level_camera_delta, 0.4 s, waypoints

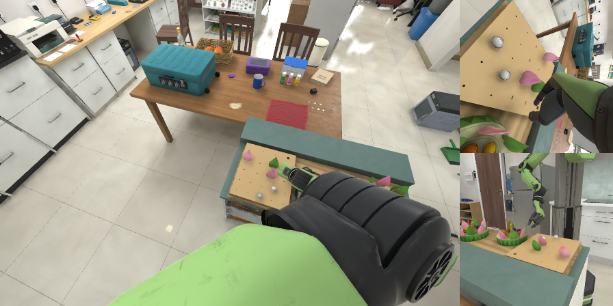R 296 748 342, 58 77 26, -70 30 65, 7, tips 15 31 124, 15 63 125, 6 43 71, -10 41 65. Base. Head -28 58. Camera 897, 0 85 53, 100 0 0

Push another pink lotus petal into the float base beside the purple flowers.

R424499576498574524501t500500500i500499500m500501503r500499500 B500500500
